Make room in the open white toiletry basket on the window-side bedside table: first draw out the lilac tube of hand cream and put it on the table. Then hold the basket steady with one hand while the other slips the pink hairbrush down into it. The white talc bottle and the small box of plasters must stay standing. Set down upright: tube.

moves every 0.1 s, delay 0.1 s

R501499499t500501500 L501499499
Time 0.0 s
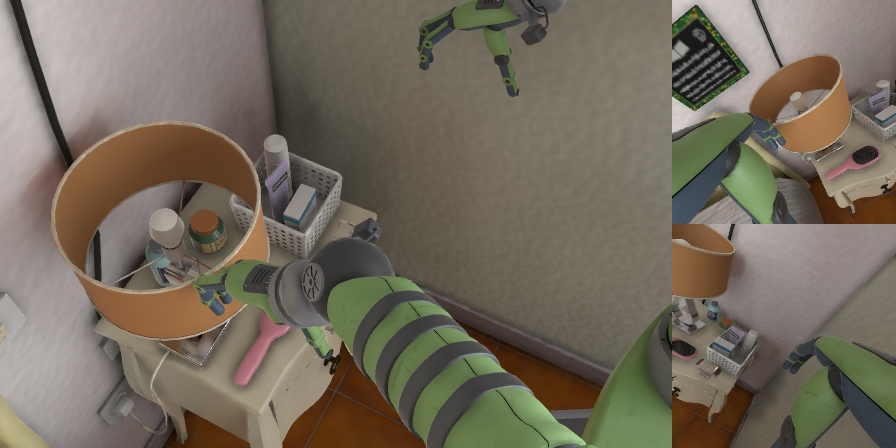C557 R548701449500600500411500546118t515472641i523610644m506610644e650611399 L480696344500600500589500455118t515527641i523390644m506390644e551611254

R496501498t500506502i500494500m500494500
R488504497t500511502i500488500m500488500
R476508495501501501500t500511504i500488500m500488500
R463513493501502502500t500512501i500488500m500488500
R452518491502502502500t500510500i500488500m500488500
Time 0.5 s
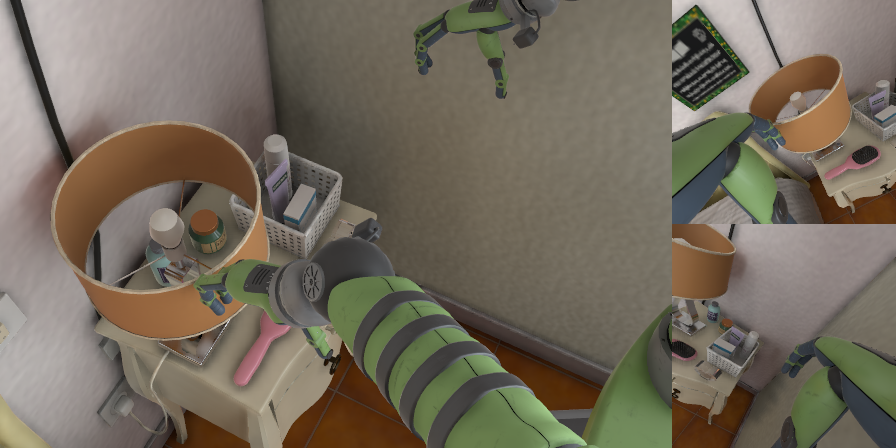C557 R544702448500600500411500546103t515482644i523599644m506600644e648611401 L480696344500600500589500455118t515527641i523390644m506390644e551611254

R444522490502502502500t500506498i500488500m500488500
R439523489502503503500t500505499i500488500m500488500
R437523489502503503500t500505501i500488500m500488500
R436524488502503503500t500507499i500488500m500488500
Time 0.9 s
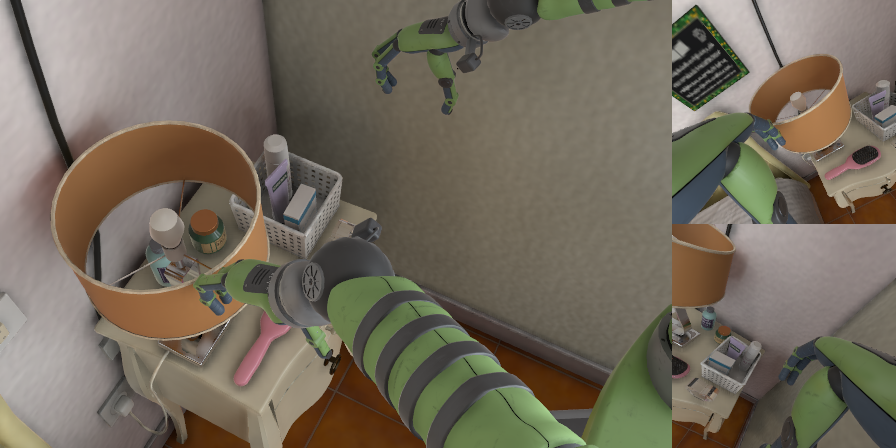C557 R523711445498600502413497549079t515489646i523583644m506583644e629616412 L480696344500600500589500455118t515527641i523390644m506390644e551611254

R437525488502503503500t500508499i500488500m500488500
R437525489502503504500t500506500i500488500m500488500
R438525489502503504500t500509501i500489500m500488500
R439526489502504504500t500512502i500495500m500495500
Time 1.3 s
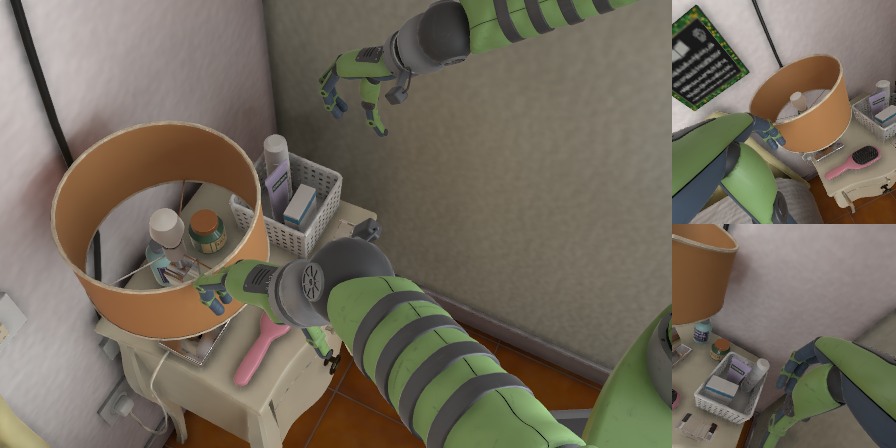C557 R501719442494600504415493552053t515500645i523567644m506568644e608623415 L480696344500600500589500455118t515527641i523390644m506390644e551611253

R439528489502504504500t500512501i500496500m500496500
R444529490503504504500t500512501
R451529491503504504500t500511501
R465526493i499494498m500496499
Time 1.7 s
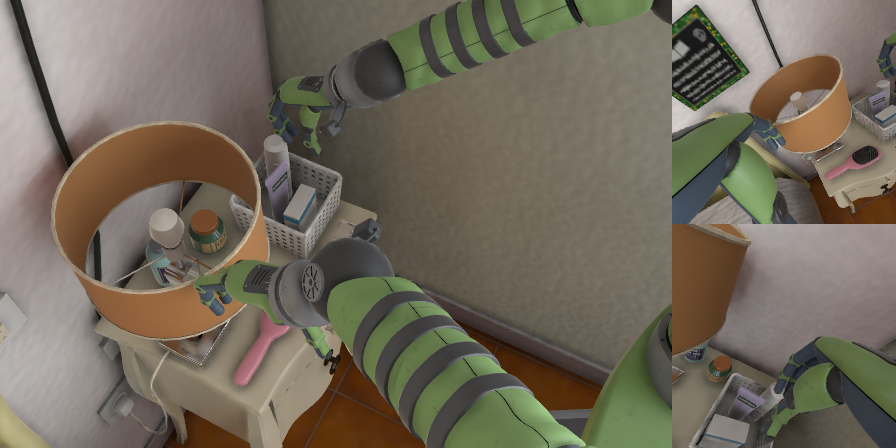C557 R482728439491599506417490555035t515513646i523562644m506562644e592629413 L480696344500600500589500455118t515527641i523390644m506390644e551611253

R479522496502502502500t500501500i500499500m500499500
R491515499t500502500i500499500m500499500 L501499500
Rt500513500i499494498m500497498
R500502500500500501500t500501500i500502500m500501500
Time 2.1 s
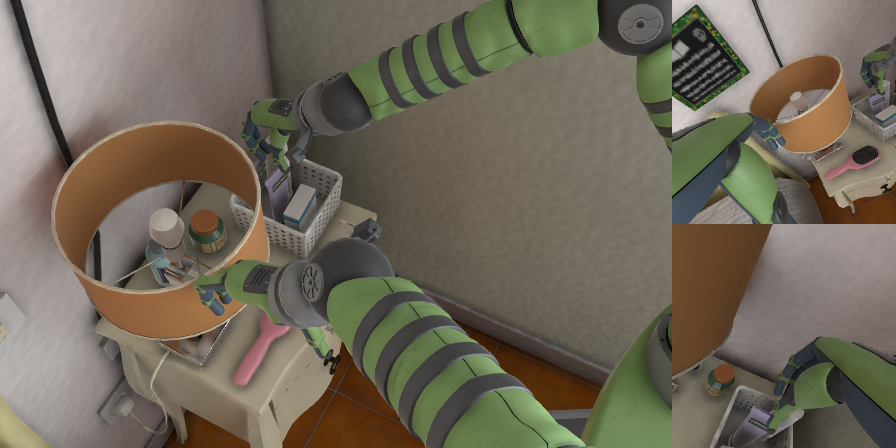C557 R472737437489599508419486557026t515519647i523559644m506560644e581636410 L480696344500600500589500455118t515527641i523390644m506390644e551611253

Rt500499500
hold
hold
hold
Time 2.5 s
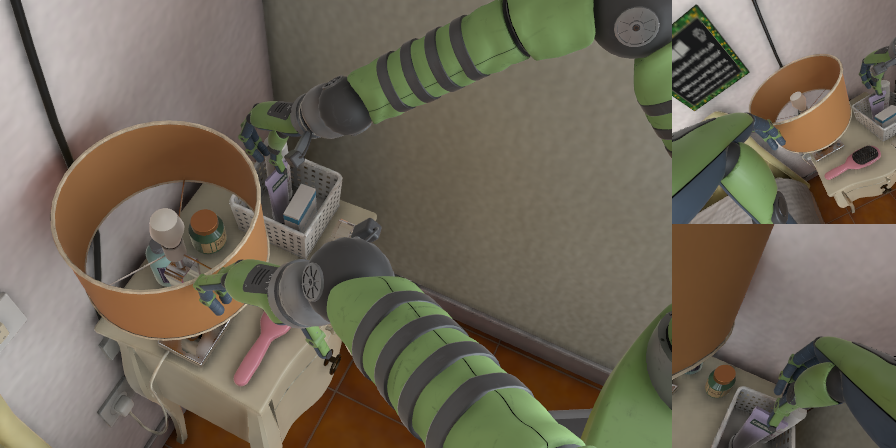C557 R472737437489599508419486557025t515521647i523561643m506561644e581636410 L480696344500600500589500455118t515527641i523390644m506390644e551611253

hold
R502498499
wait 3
R501500500
R501505500
R501511501500501500500
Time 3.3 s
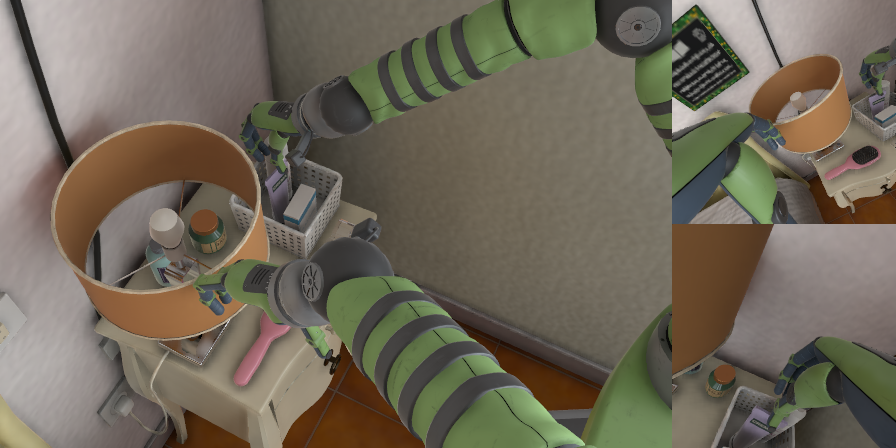C557 R472737437489599508419486557025t515521647i523561643m506561644e581636410 L480696344500600500589500455118t515527641i523390644m506390644e551611254

R500517501e492509503
R500521500
R500523500
R500523499
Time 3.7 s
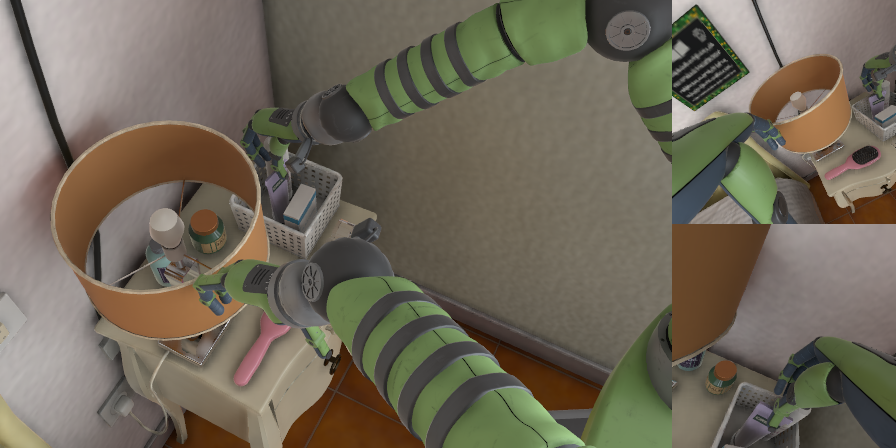C557 R472744437489599508420486558025t515521647i523561643m506561644e578639411 L480696344500600500589500455118t515527641i523390644m506390644e551611253

R500519500
R501515500
R501509500
hold
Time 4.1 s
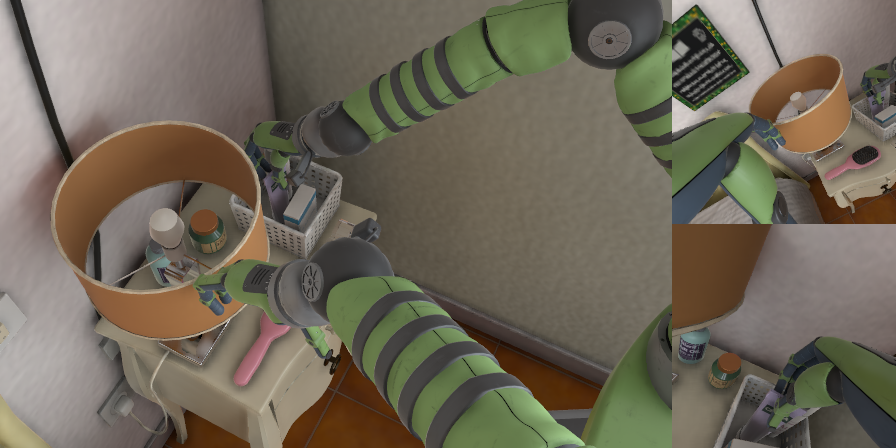C557 R472750437489599508420486558025t515521647i523561643m506561644e576641411 L480696344500600500589500455118t515527641i523390644m506390644e551611253

hold
R501499500
hold
Rt500501499i500498500m500497500
Rt500503499i500496500m500495500
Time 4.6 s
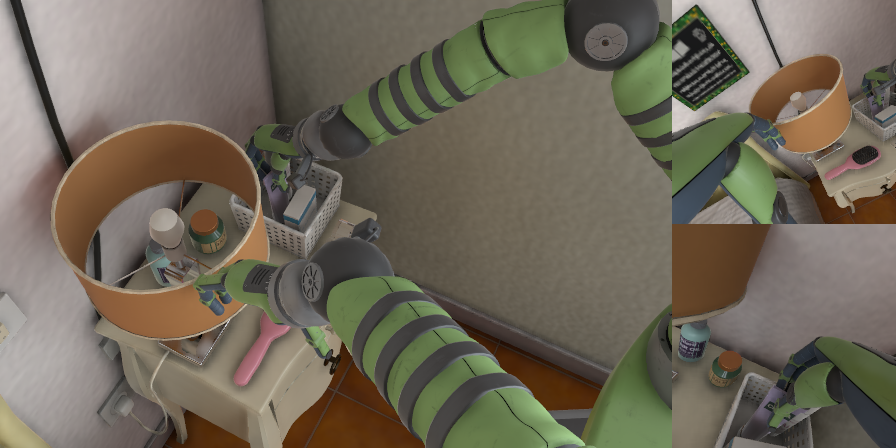C557 R472751437489599508420486558025t515521647i523561643m506561644e575642411 L480696344500600500589500455118t515527641i523390644m506390644e551611253

Rt500504499i500496500
Rt500505500i500496500m500495500
Rt499505500i500496500m500495500
Rt499505499i500496500m500495500
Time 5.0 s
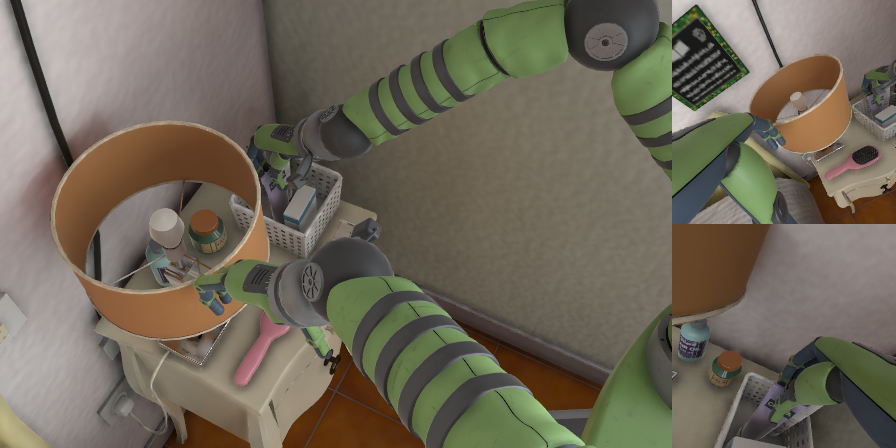C557 R472751437489599508420486558014t515526646i523556644m506555644e575642411 L480696344500600500589500455118t515527641i523390644m506390644e551611253

Ri500496500m500495500
Rt500505499i500496500m500495500
Rt500505499i500495500m500495500
Rt500505499i500495500m500495500
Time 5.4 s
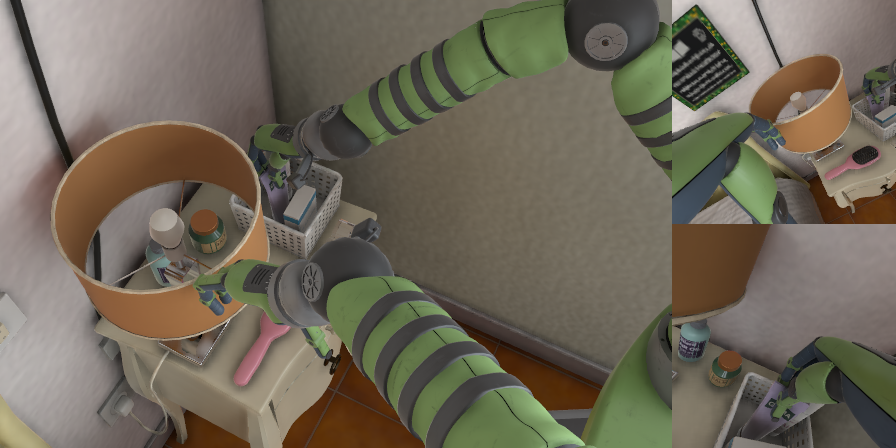C557 R472751437489599508420486558002t515533646i523552644m506549644e575642411 L480696344500600500589500455118t515527641i523390644m506390644e551611253

Rt500505499i500495500m500494500
Rt500501500i500494500m500493499
Ri500493499m500498498
Rt500501500i499492499
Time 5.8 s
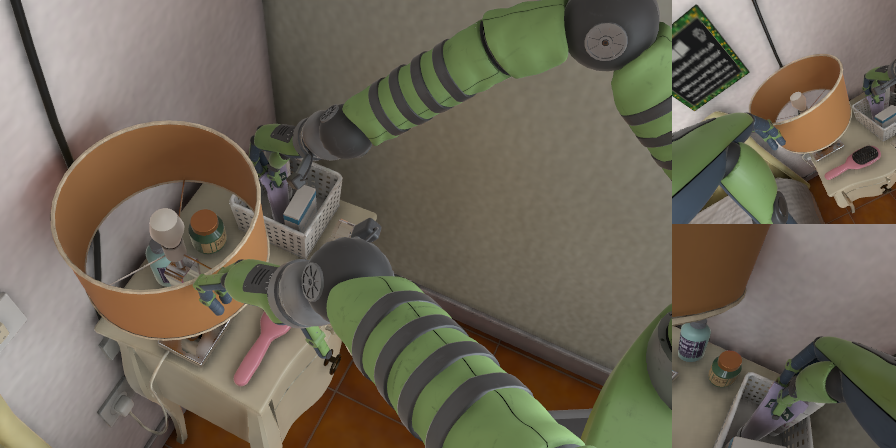C557 R472751437489599508420486558000t515533646i524548645m506547646e575642411 L480696344500600500589500455118t515527641i523390644m506390644e551611253

Rt500504500i499497498m500496498
hold
hold
hold
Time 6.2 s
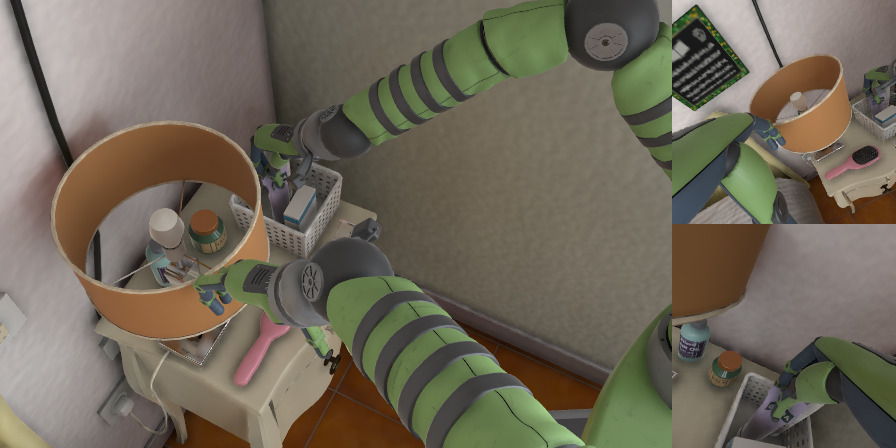C557 R472751437489599508420486558000t514531646i524546644m507546645e575642411 L480696344500600500589500455118t515527641i523390644m506390644e551611253

hold
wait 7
R501498499
R501493499
R501486499
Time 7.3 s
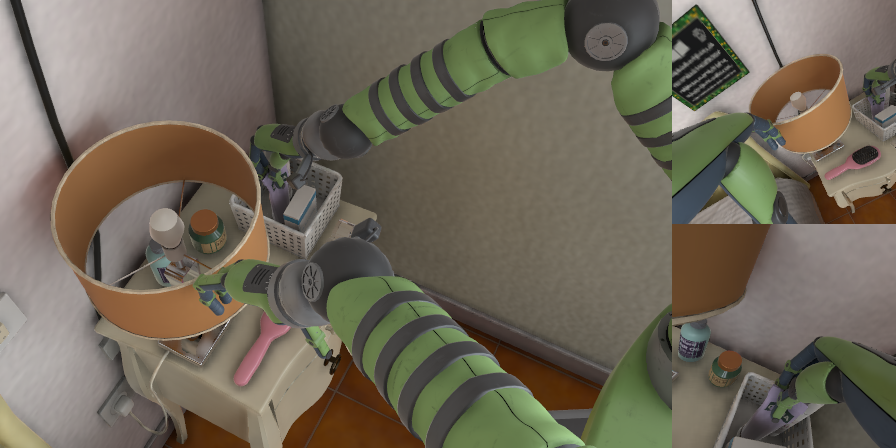C557 R472751437489599508420486558000t514531646i524546644m507546645e575642411 L480696344500600500589500455118t515527641i523390644m506390644e551611253

R501476500
R500467500
R499458501
R497453501
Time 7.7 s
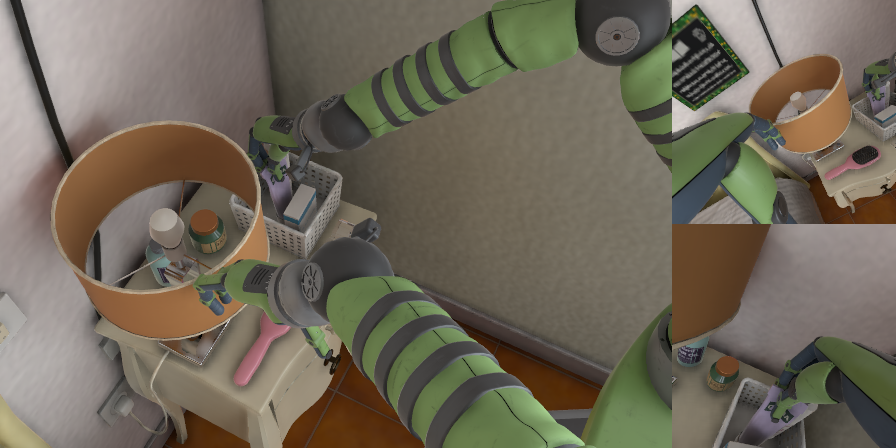C557 R472743437489599508420486558000t514531646i524546644m507546645e580637411 L480696344500600500589500455118t515527641i523390644m506390644e551611253

R496454502
R495460503
R494471503
R495479503
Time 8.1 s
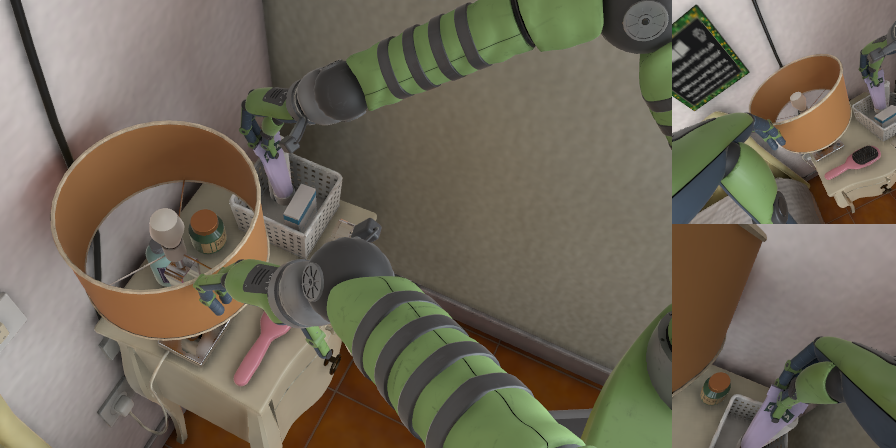C557 R470730438489599508420486558000t514531646i524546644m507546645e583635411 L480696344500600500589500455118t515527641i523390644m506390644e551611253

R498489502
hold
hold
hold
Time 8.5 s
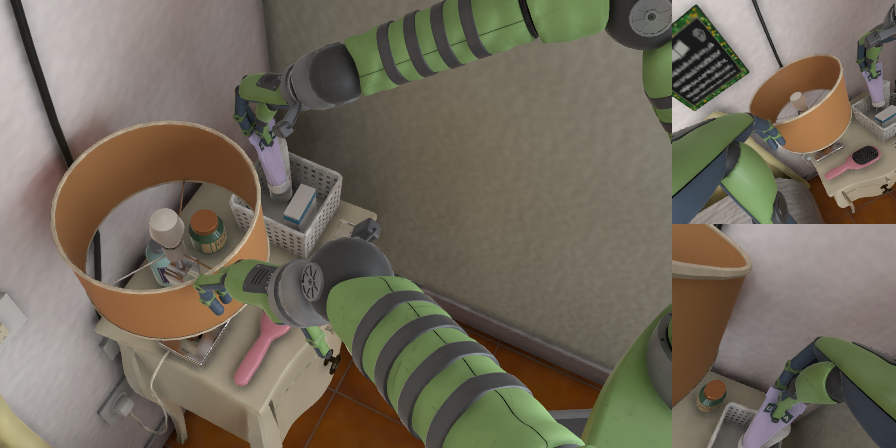C557 R469724439489599508420486558000t514531646i524546644m507546645e584634412 L480696344500600500589500455118t515527641i523390644m506390644e551611253

hold
hold
hold
hold
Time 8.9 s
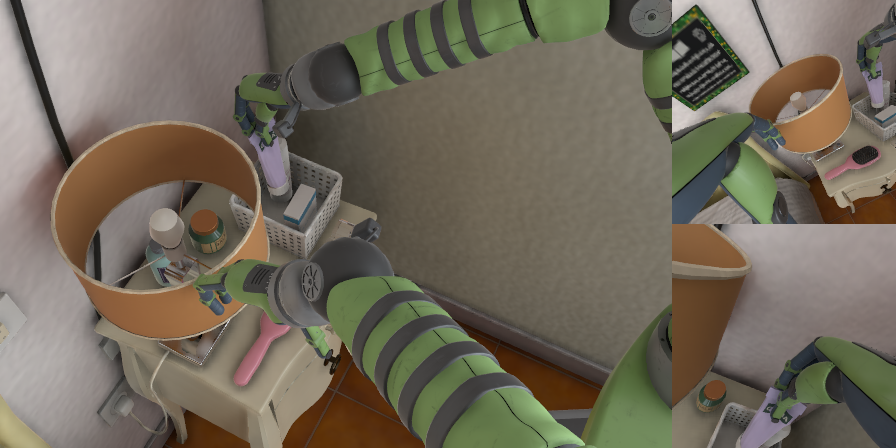C557 R469724439489599508420486558000t514531646i524546644m507546645e584634412 L480696344500600500589500455118t515527641i523390644m506390644e551611253

hold
hold
hold
hold
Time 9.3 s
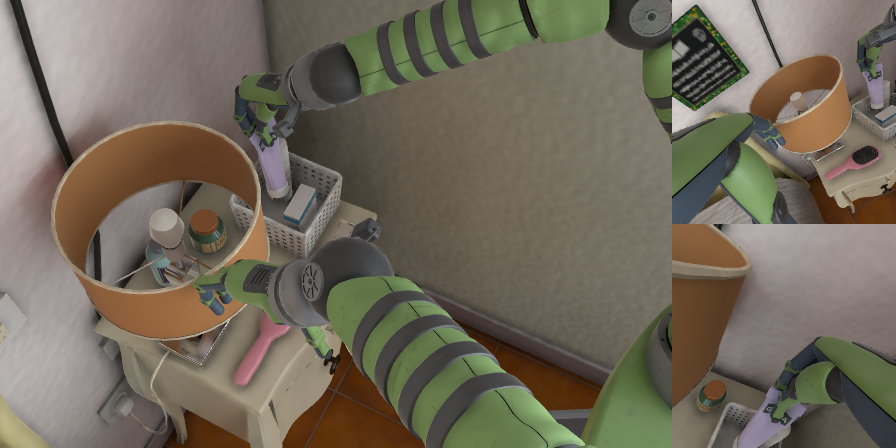C557 R469724439489599508420486558000t514531646i524546644m507546645e584634412 L480696344500600500589500455118t515527641i523390644m506390644e551611253

R494499503
R487498508501500501500
R475498515
R467498520502500502500
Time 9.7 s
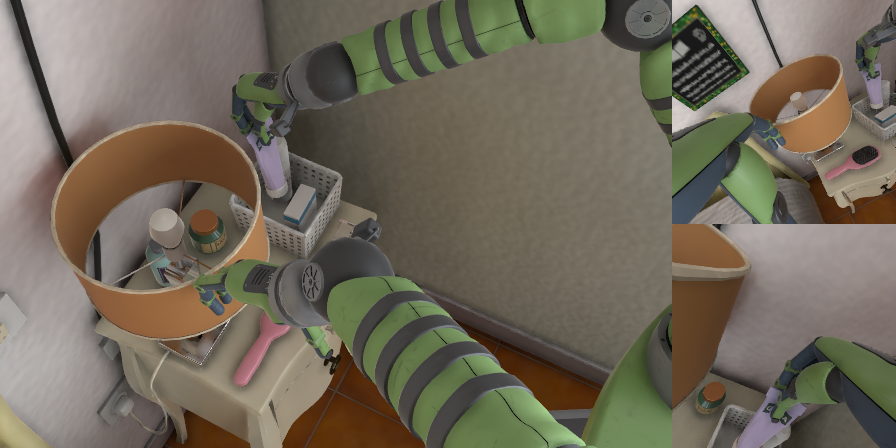C557 R467724440489599508420486558000t514531646i524546644m507546645e583636412 L480696344500600500589500455118t515527641i523390644m506390644e551611253

R459499525502500503500
R456502527502500504500
R461513527502500504500
R469526523502500503500
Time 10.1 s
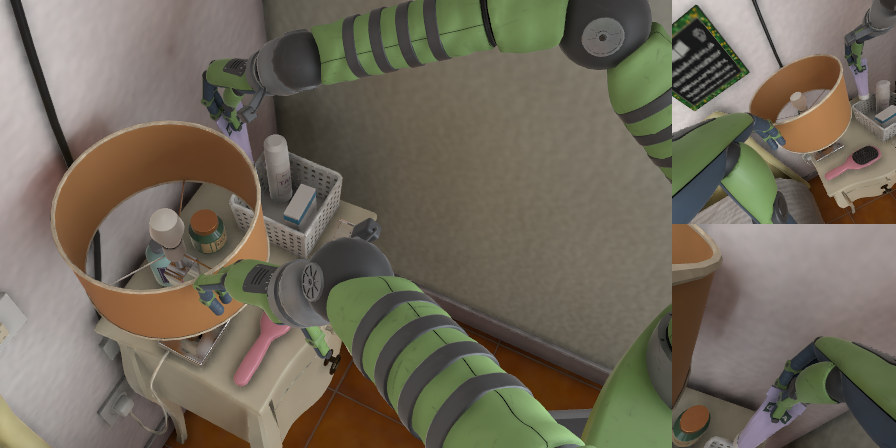C557 R451725449486598510420482557000t514531646i524546644m507546645e571650415 L480696344500600500589500455118t515527641i523390644m506390644e551611253

R483539517e479536506
R493546511e485528505
R501545506
R503539504
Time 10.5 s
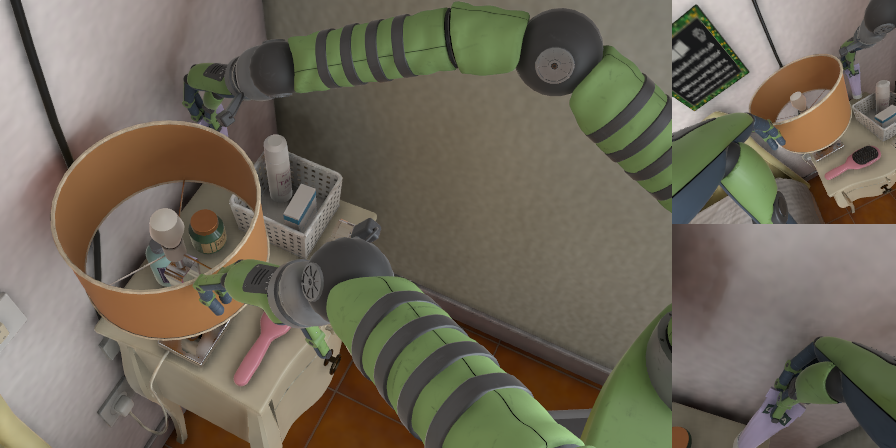C557 R445738455484598512420480557000t514531646i524546644m507546645e565660417 L480696344500600500589500455118t515527641i523390644m506390644e551611253

R503530503
R502522501
R501516500
R501512499
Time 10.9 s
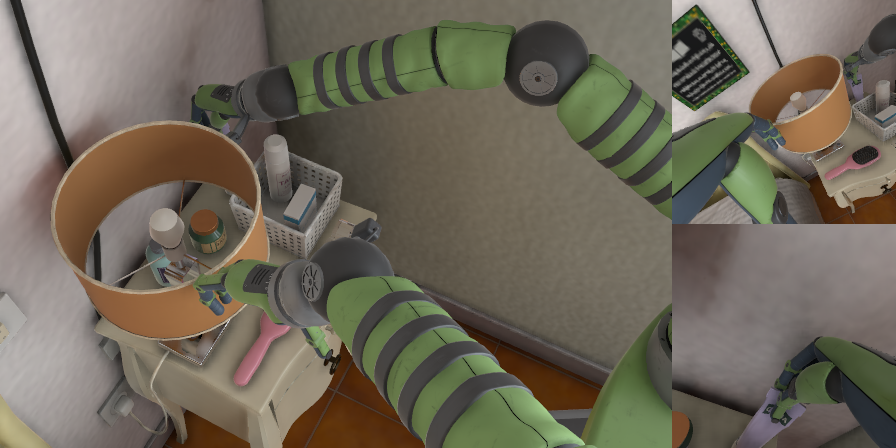C557 R446748457484598512420480557000t514531646i524546644m507546645e563663417 L480696344500600500589500455118t515527641i523390644m506390644e551611253

R501507500
hold
hold
hold
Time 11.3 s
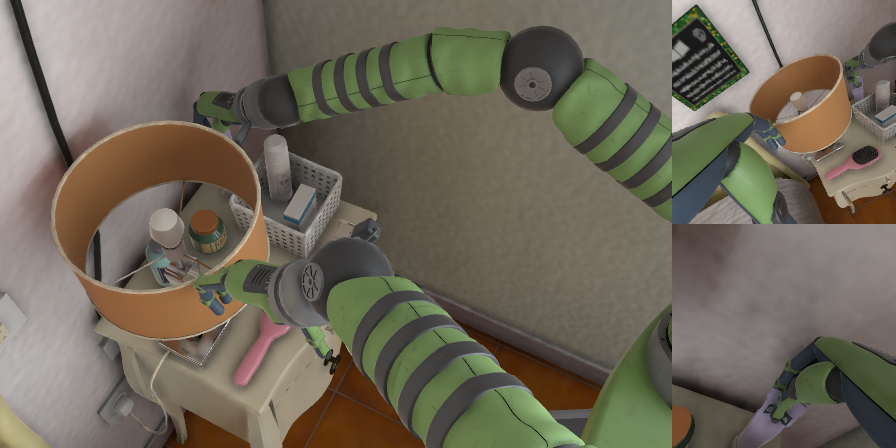C557 R446752457484598512420480557001t515530646i524546644m507546645e562664416 L480696344500600500589500455118t515527641i523390644m506390644e551611253

hold
hold
hold
hold
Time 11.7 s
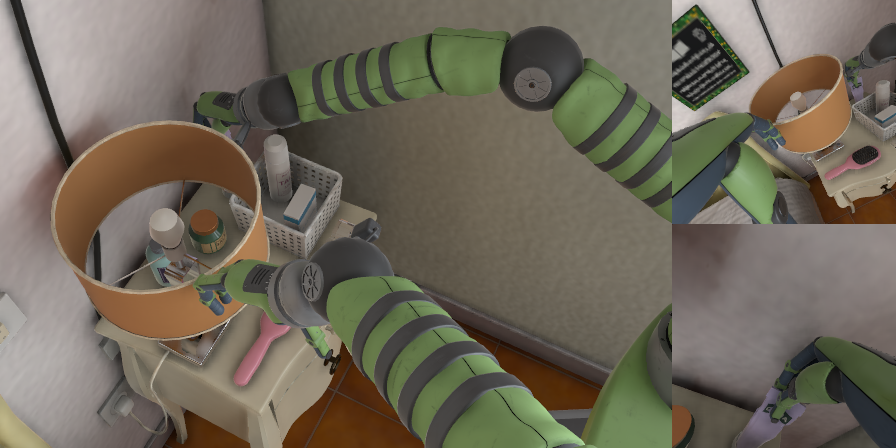C557 R446752457484598512421480557001t515530646i524546644m507546645e562664416 L480696344500600500589500455118t515527641i523390644m506390644e551611253

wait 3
Rt500502500i499502500m500501499
Rt500495500i500509500m500509499
Rt500490501i500514500m499514499
Rt500489501i500512500m499514500
Rt500493500m500508500
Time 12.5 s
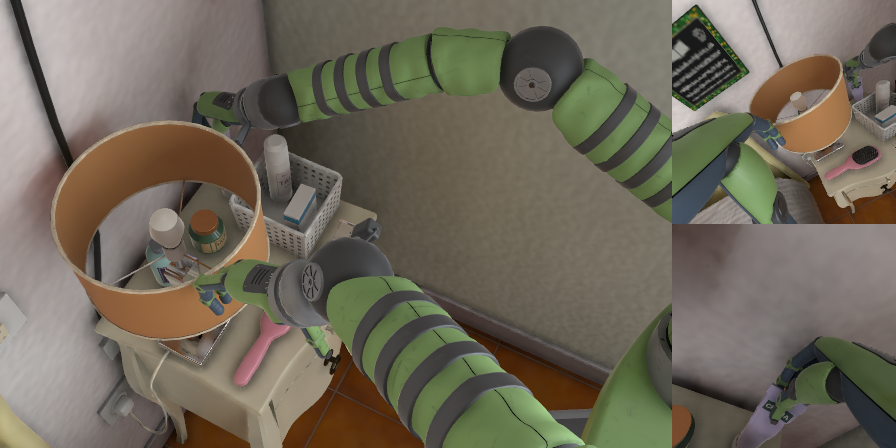C557 R446752457484598512420480557018t515524647i524557644m506557644e562664416 L480696344500600500589500455118t515527641i523390644m506390644e551611253

hold
hold
hold
hold
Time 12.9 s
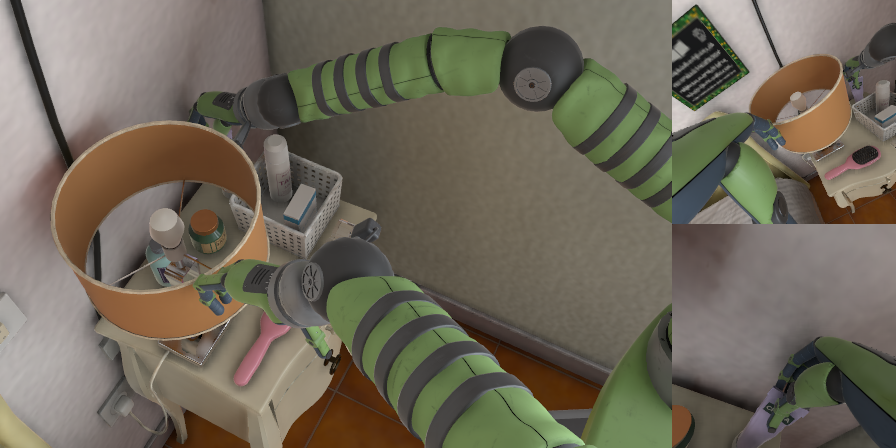C557 R446752457484598512420480557027t515520647i523561644m506562644e562664416 L480696344500600500589500455118t515527641i523390644m506390644e551611253

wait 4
R501498499
R501492499
R501485499
R501475500
R501469500
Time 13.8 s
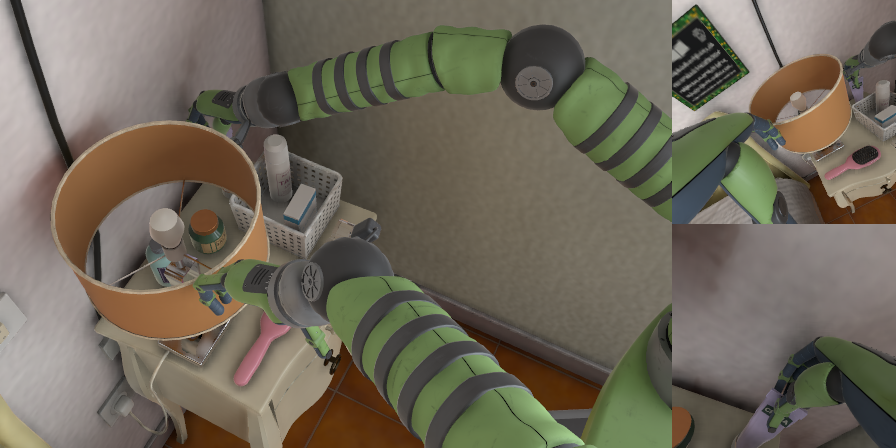C557 R446750456484598512421480557027t515520647i523561644m506562644e562664416 L480696344500600500589500455118t515527641i523390644m506390644e551611253

R501470500
R501477499
R501486500
hold
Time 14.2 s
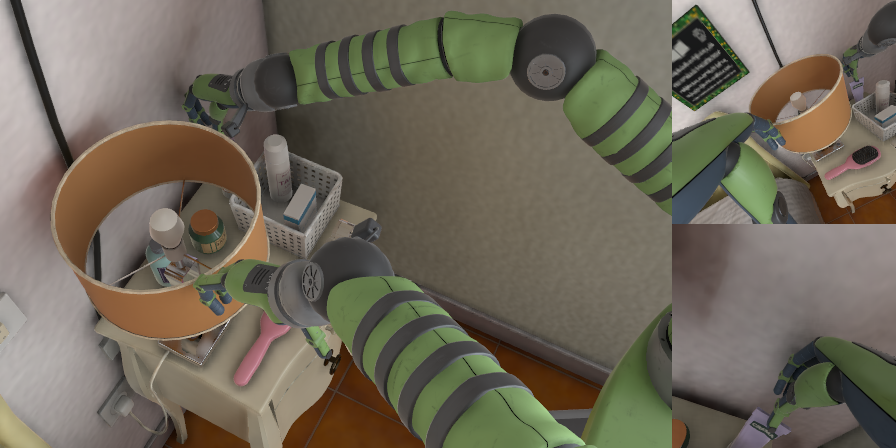C557 R446741456484598512420480557027t515520647i523561644m506562644e565660417 L480696344500600500589500455118t515527641i523390644m506390644e551611253

hold
R501499499
hold
R502499499 Lt500498501i500503500m500503500
R506497498500499500500 L503499497502501500500t500493502i500508500m500508500
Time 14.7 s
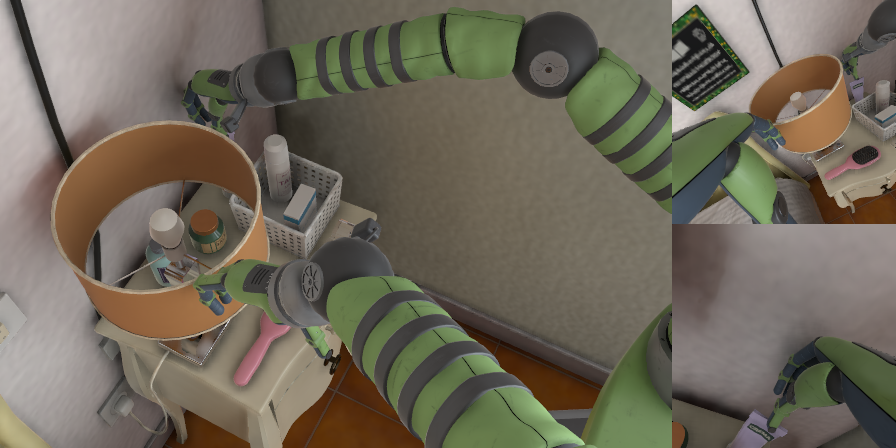C557 R446739457484598512420480557027t515520647i523561644m506562644e565659417 L480696344500600500589500455118t515527641i523390644m506390644e551611253

R512495496 L506499494504502499500t500489502i500512500m500512500
R520492494499498500500 L511500489508505497500t500490502i500512500m500512500
R526490494499497500500 L515501485512507496500t500492503i500512500m500512500
R532490496498496500500e527475509 L518504481517508497500t500490500i500512500m500512500
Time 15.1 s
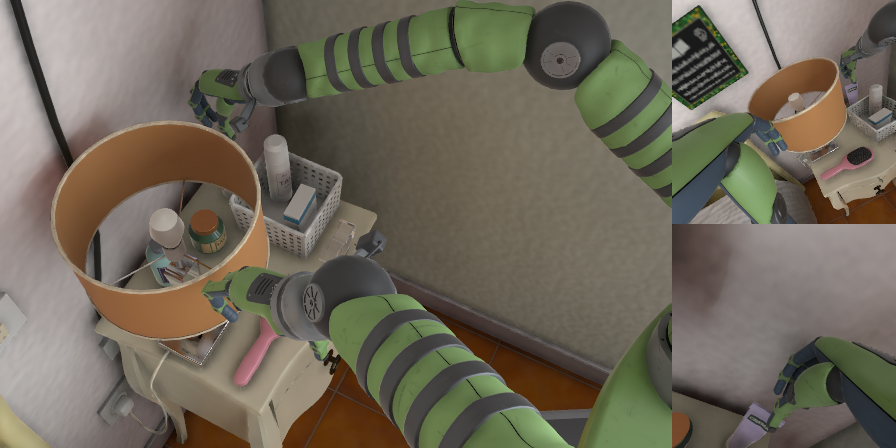C557 R450738455483598511420480556027t515520647i523561644m506562644e568656417 L482696342502600506587501451098t515516644i523404644m506403644e553611250

R537491499498495499500 L520508479520507498500t500492499i500512500m500512500
R542492503498495499500 L519514480521504500500i500512500m500512500
R544494507498495499500 L516518483520502501500t500495500i500512500m500512500
R539496508 L510519487515499503500t500493499i500512500m500512500
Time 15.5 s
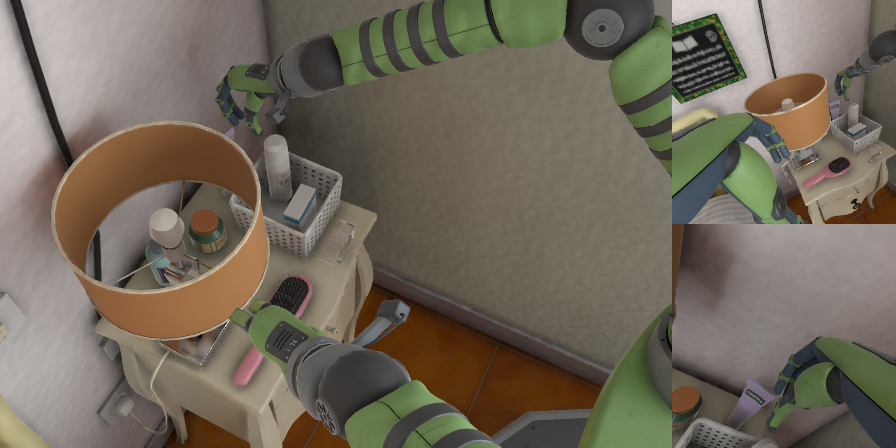C557 R464735455483598508416481551027t515520647i523561644m506562644e581644421 L489700336505595531583513446075t515510645i523421644m506420644e562611238

R531498508498497499500 L506518492510498503500t500491499i500505500m500505500
R524499506 L504516496506498503500t500493501i500504500m500504500
R521500506499498500500 L503516498504498502500t500490501
R522501504499497500500 L502516498503497502500t500499500i500501500m500501500
